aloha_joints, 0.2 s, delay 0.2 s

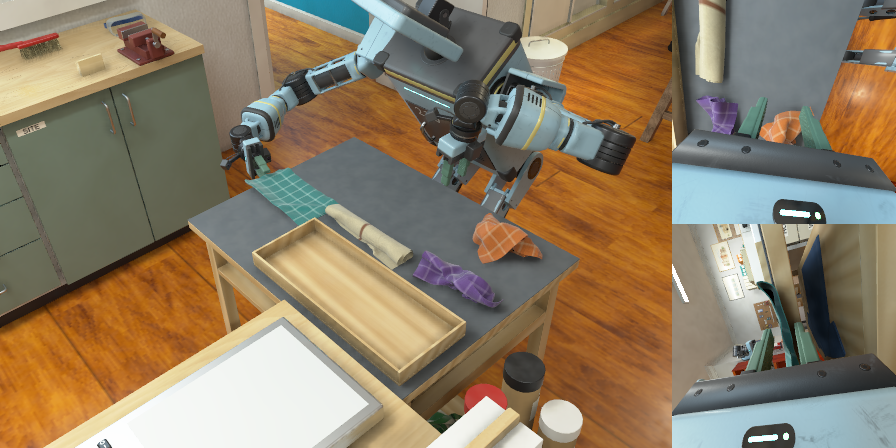R joints 77 55 -51 83 156 -55 -5, 587 -232 849, 26 96 -5, -1 -5 -100, 30. L joints 150 69 -88 120 -62 100 -34, 400 295 1011, 0 -17 -99, -100 1 0, 46. Torso joints 308. Base. Camera 1408 1125 1890, -48 -62 -62, -76 65 -6
[2.627, 1.202, -1.539, 2.096, -1.074, 1.742, -0.598, 0.42, 1.337, 0.961, -0.897, 1.447, 2.716, -0.952, -0.079, 0.28, 0.308, 0.000, 0.000, 0.000]

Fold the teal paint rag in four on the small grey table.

[2.629, 1.201, -1.537, 2.094, -1.072, 1.745, -0.597, 0.42, 1.330, 0.955, -0.880, 1.458, 2.696, -0.942, -0.061, 0.28, 0.307, 0.000, 0.000, 0.000]
